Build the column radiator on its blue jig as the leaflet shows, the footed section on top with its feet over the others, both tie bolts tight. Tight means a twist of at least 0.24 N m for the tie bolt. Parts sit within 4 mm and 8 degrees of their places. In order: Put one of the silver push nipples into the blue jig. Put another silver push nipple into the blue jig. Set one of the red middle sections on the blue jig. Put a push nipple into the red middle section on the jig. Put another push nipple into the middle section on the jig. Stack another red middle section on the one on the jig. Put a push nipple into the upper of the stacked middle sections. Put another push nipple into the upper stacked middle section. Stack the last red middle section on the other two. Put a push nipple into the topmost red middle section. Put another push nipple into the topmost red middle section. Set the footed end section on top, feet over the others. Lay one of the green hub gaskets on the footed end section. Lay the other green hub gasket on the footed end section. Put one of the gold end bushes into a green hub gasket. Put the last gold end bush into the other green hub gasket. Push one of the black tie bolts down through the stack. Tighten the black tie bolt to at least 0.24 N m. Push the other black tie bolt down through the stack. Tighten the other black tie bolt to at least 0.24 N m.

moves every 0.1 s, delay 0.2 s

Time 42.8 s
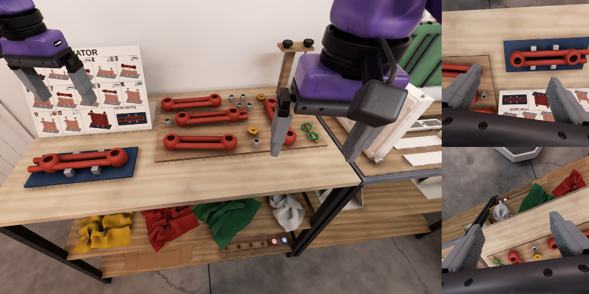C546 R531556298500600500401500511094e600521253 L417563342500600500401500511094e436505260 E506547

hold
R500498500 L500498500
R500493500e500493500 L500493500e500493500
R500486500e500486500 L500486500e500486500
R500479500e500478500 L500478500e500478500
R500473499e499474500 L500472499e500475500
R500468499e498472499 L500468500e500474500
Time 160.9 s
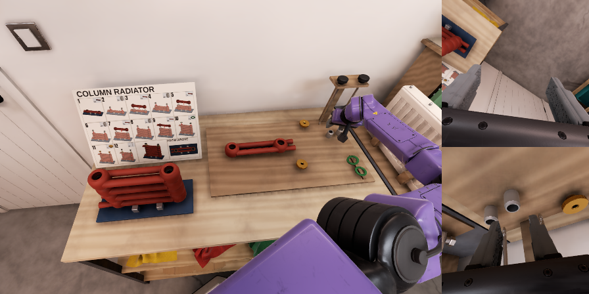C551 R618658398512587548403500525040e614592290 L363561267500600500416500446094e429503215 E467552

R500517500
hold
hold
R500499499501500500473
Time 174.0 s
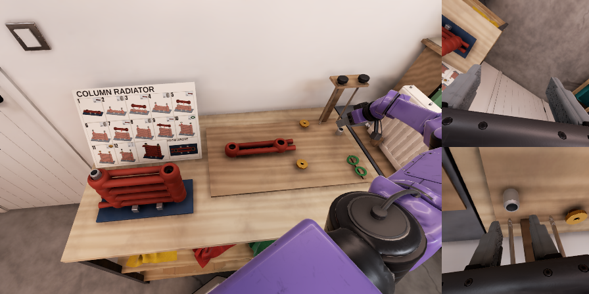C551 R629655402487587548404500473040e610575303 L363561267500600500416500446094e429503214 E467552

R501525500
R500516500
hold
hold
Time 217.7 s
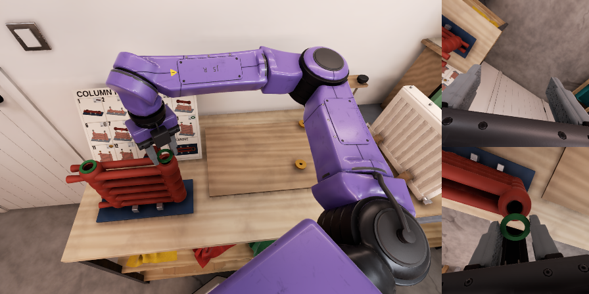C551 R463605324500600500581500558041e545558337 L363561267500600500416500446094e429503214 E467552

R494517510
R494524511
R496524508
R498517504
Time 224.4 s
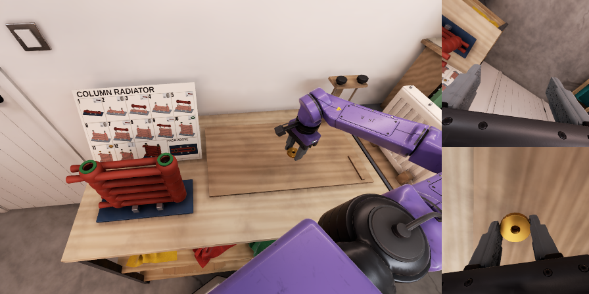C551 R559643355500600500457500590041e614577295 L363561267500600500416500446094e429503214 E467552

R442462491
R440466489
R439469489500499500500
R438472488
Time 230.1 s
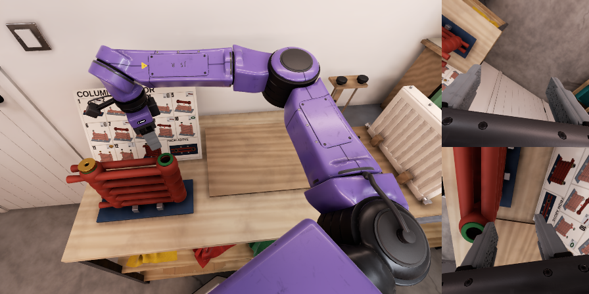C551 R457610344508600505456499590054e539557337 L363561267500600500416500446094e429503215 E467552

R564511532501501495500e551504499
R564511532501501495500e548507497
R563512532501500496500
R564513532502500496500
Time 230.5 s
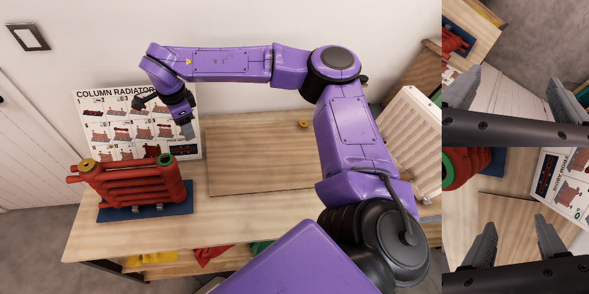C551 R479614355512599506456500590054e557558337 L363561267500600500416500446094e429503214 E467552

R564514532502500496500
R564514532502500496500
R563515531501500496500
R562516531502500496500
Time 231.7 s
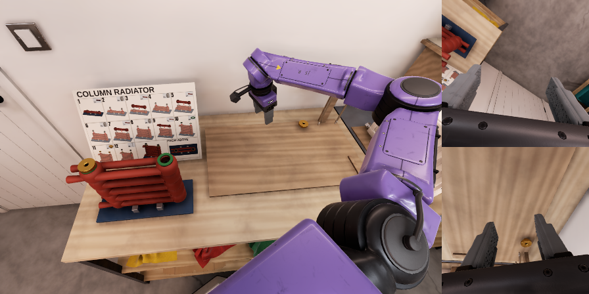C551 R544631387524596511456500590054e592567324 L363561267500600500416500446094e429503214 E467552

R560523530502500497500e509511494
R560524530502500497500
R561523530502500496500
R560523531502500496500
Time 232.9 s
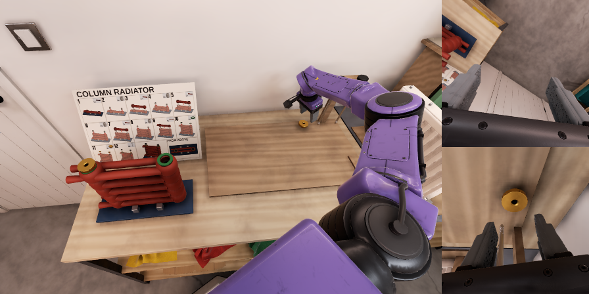C551 R596656413534593516457500590054e588575326 L363561267500600500416500446094e429503214 E467552

hold
R498512500
R496523500
R495531500
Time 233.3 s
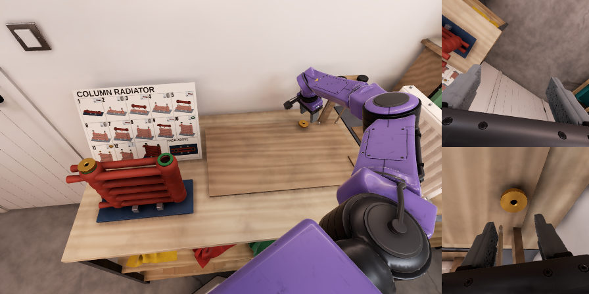C551 R596656413534593516457500590054e588576327 L363561267500600500416500446094e429503215 E467552

R497529500
R498520500
hold
hold
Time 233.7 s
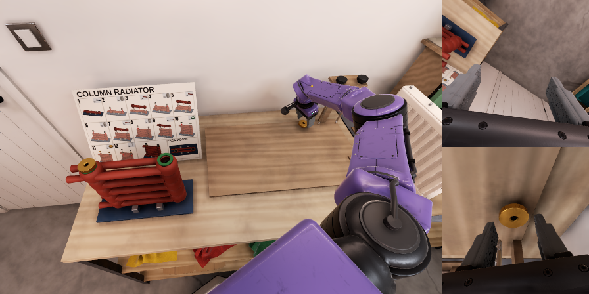C551 R595666413534593516457500590054e584579329 L363561267500600500416500446094e429503214 E467552

R500500499500500500476
hold
R500500500
hold
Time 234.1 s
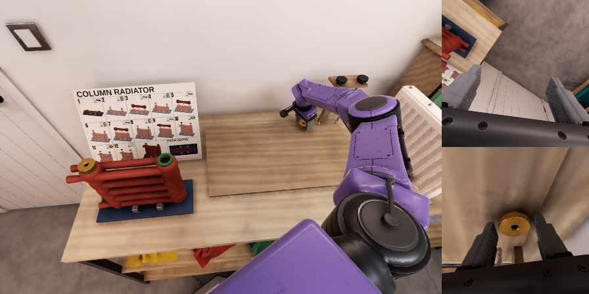C551 R594667413534593516457500590041e583580329 L363561267500600500416500446094e429503215 E467552

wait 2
R500490500
R499480499
R492473493
R482472484
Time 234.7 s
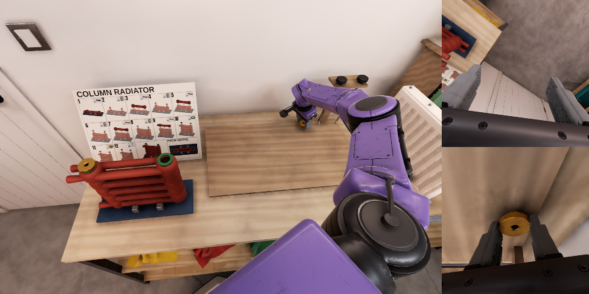C551 R594666413534593516457500590041e584578328 L363561267500600500416500446094e429503214 E467552

R467473475
R456473469
R449474465
R446474464
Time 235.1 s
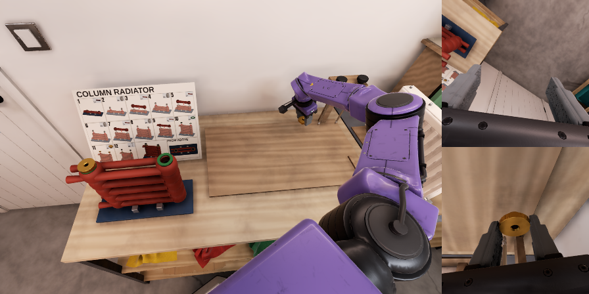C551 R587656408534593517457499590041e592573323 L363561267500600500416500446094e429503214 E467552

R445475464e509498494
R445475464
R445476464
R445475464
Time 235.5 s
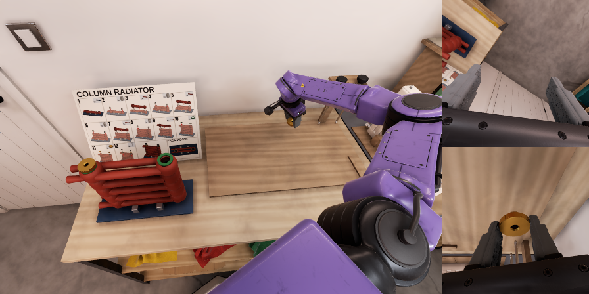C551 R569648396534593517457499590041e596572320 L363561267500600500416500446094e429503214 E467552

R444476464
R444475464499499500500
R444476464
R445475464
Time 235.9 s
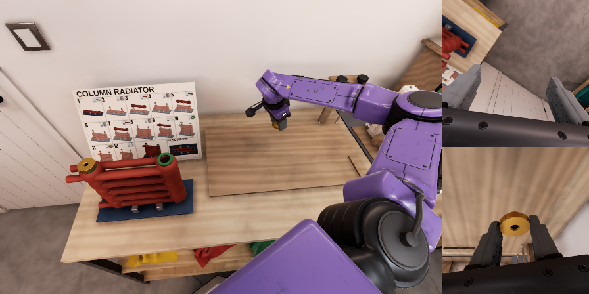C551 R550639384534593517457499590041e593569322 L363561267500600500416500446094e429503214 E467552

R445476464
R445475464e471487517
R444475464e466488518
R444475464500500500500
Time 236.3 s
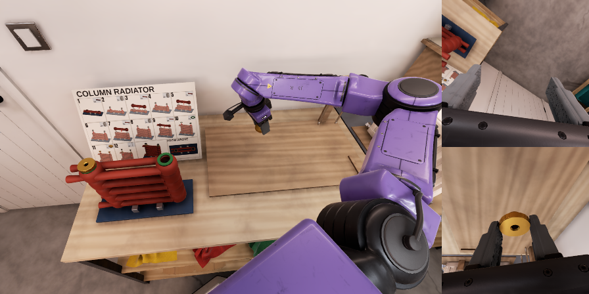C551 R531631372534593517456500590041e586564327 L363561267500600500416500446094e429503214 E467552

R444476464
R445476464
R445476463
R445476463
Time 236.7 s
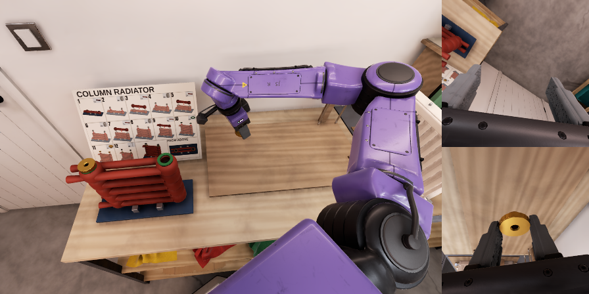C551 R512622360534593517456500590041e573559333 L363561267500600500416500446094e429503214 E467552

R444475464
R444475464
R444476464e445488501
R445476464e445490498
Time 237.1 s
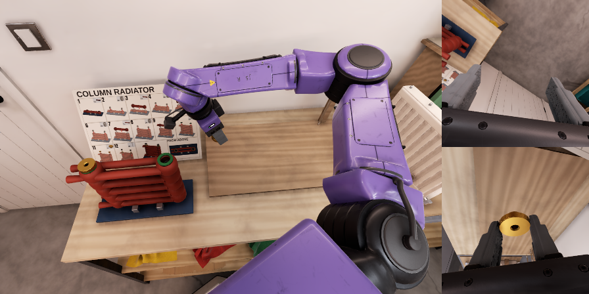C551 R493614348534592517456500590041e556553336 L363561267500600500416500446094e429503214 E467552

R445476464
R447476465
R454480469
R464484476
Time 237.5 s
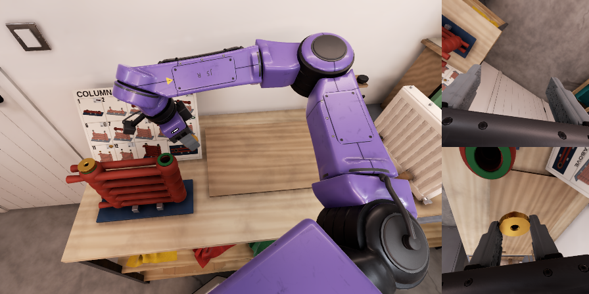C551 R474606335534592517456500590041e537549334 L363561267500600500416500446094e429503214 E467552

R478490485
hold
hold
hold
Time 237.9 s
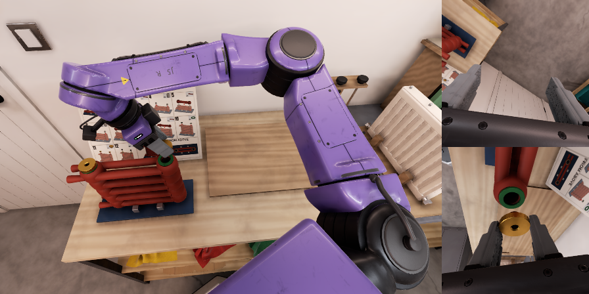C551 R463601328534593517456500590041e527547331 L364561267500600500416500446094e430503215 E467552

hold
R499509499
R499518499
R499525499
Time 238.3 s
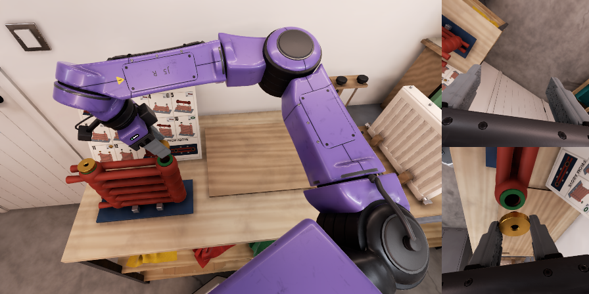C551 R462601328534593517456500590041e527547331 L363561267500600500416500446094e429503214 E467552

R500524500500499500500
R500521500
R501518500
hold
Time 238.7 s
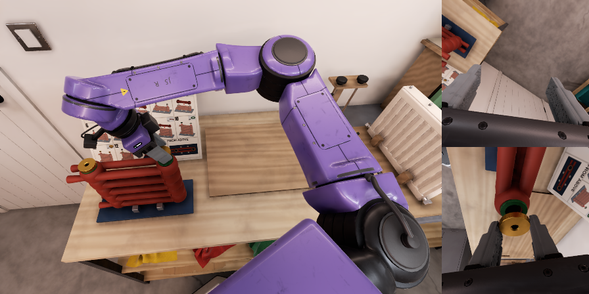C551 R462609328534593517456500590041e526552332 L363561267500600500416500446094e429503214 E467552

R500506500500500500515
R500501500500500500513
hold
hold
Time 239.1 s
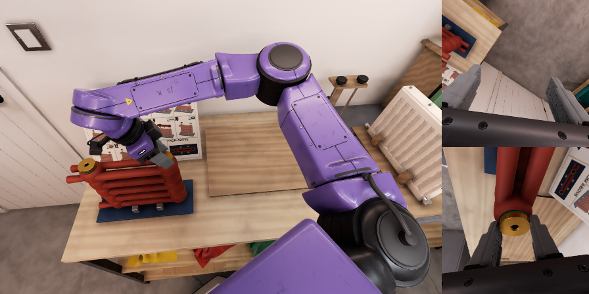C551 R462613328534593517455500589056e526554333 L363561267500600500416500446094e429503215 E467552

hold
hold
R500491500499503501500
R502482502499506502500
R512474509498514505500
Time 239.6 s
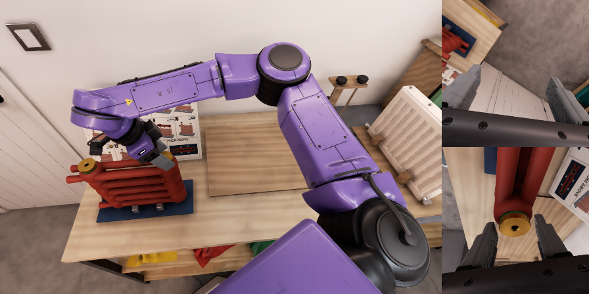C551 R462612328534593517456500590054e526554333 L363561267500600500416500446094e429503215 E467552

R524474519498521507500
R537478529497524508500e550505511
R545483536498524508500
R549486540498524508500
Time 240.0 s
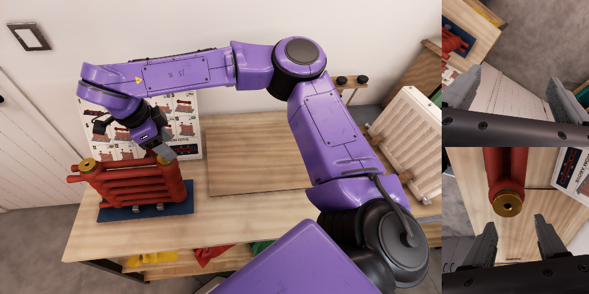C551 R469604333529595508475500597054e537552335 L364561267500600500416500446094e430503215 E467552

R550488541499525509500
R549488541500527509500
R550488541501527509500
R550488541502528509500
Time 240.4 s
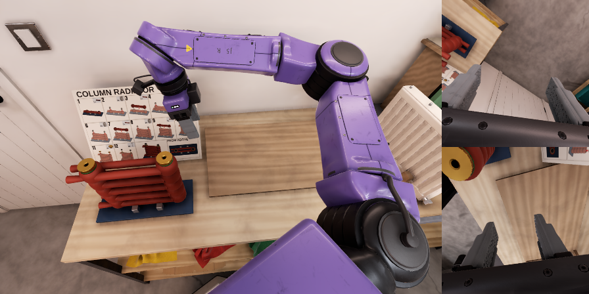C551 R486599347519598499505500600054e557555336 L363561267500600500416500446094e429503214 E467552

R551489541503528509500
R552490540504529509500
R553490539504528509503
R555490537505528508500
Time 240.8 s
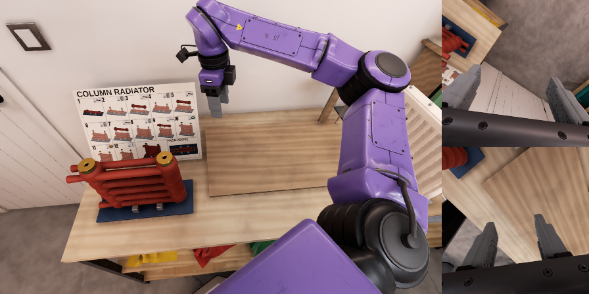C551 R503595361507600497538500592054e575559332 L363561267500600500416500446094e429503214 E467552

R556491536506527508500
R557492535507528507495
R558493534507527507500
R559493533507527506500
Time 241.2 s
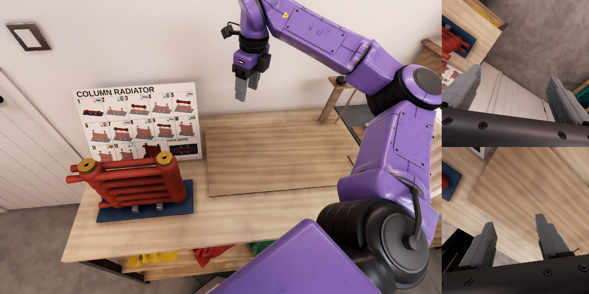C551 R523592373497600503566500575055e589562325 L363561267500600500416500446094e429503214 E467552

R560493531507526505500
R561493530508526504500
R562494529509526504500
R563494528509526503500
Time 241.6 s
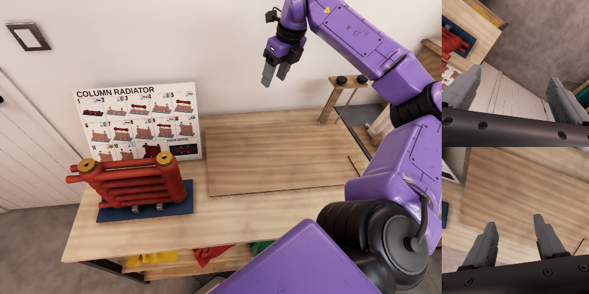C551 R543590384492599513587500550052e598566318 L363561267500600500416500446094e429503214 E467552

R565495527509526503500
R565495526509526502500
R565495525510526501500
R566495525510527500500
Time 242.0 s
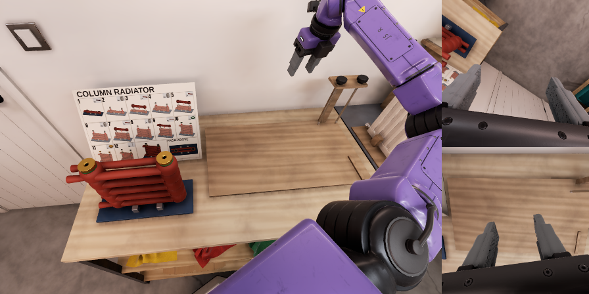C551 R566588394494597525598501521052e604569312 L363561267500600500416500446094e429503214 E467552

R566495525510527499500
R567498525510528499500
R565503524511529498500
R559517522511531496500
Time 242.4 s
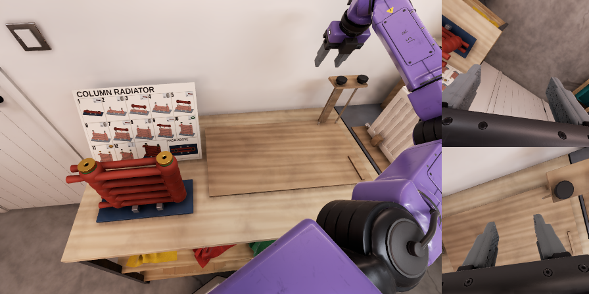C551 R589586402504593537599501489052e606571309 L363561267500600500416500446094e429503215 E467552

R550530518511533495500
R533538512510529495500
R518535506508522496500
R506524502505512497500
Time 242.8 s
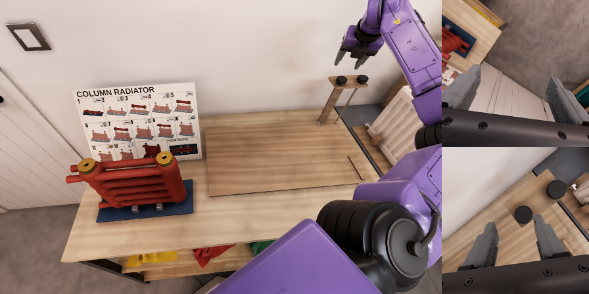C551 R607595409523588543588500453052e608573307 L363561267500600500416500446094e429503214 E467552

hold
hold
hold
hold
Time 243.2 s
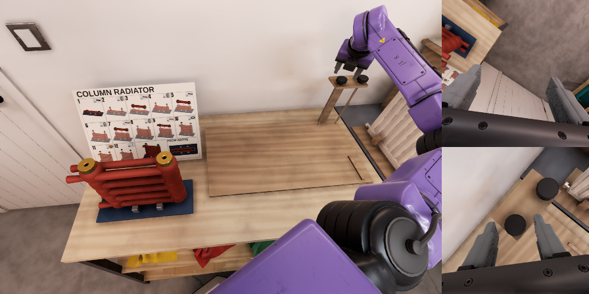C551 R609601409530585544583500444052e609575305 L363561267500600500416500446094e429503214 E467552

R500509503
R500518505
R500525505
R500524503
R500517500
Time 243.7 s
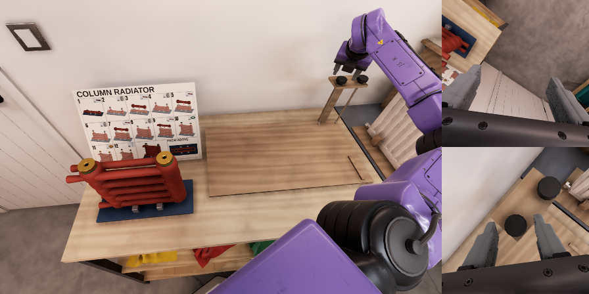C551 R609604410530585544583500444052e608575306 L363561267500600500416500446094e429503215 E467552

hold
R500502499
R500500500500501500472
hold
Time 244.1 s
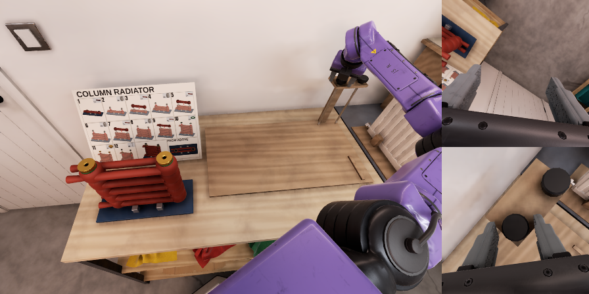C551 R609610410530585544583500444052e609575305 L363561267500600500416500446094e429503214 E467552

hold
hold
hold
hold
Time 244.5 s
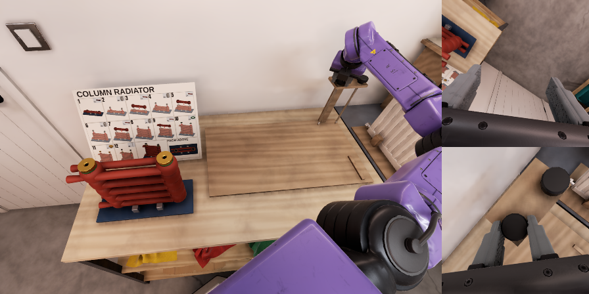C551 R609610411530585543582500443035e609575305 L363561267500600500416500446094e429503215 E467552

R500486499
R500471499
R500451499
R500440499
R499433499
R499430500
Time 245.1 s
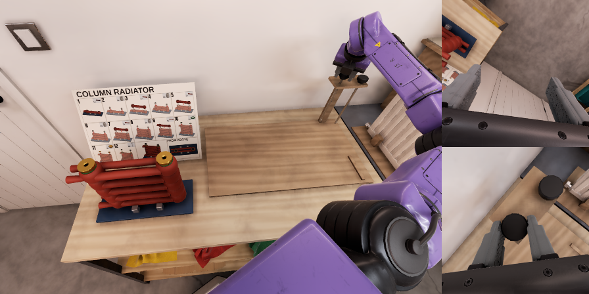C551 R609600410530585543582500443035e607573307 L363561267500600500416500446094e429503214 E467552

R499430500
R500430500
R500431500
R499433499
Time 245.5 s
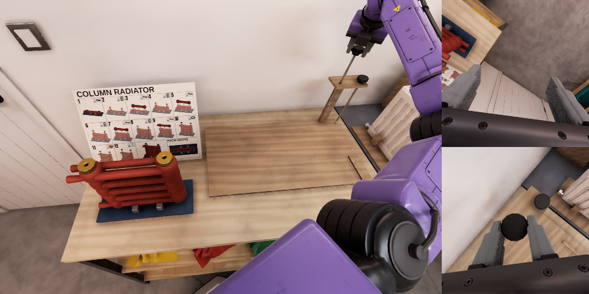C551 R609576410530585543582500443035e602566313 L363561267500600500416500446094e429503214 E467552

R495443498
R489455496
R473470491
R457481486
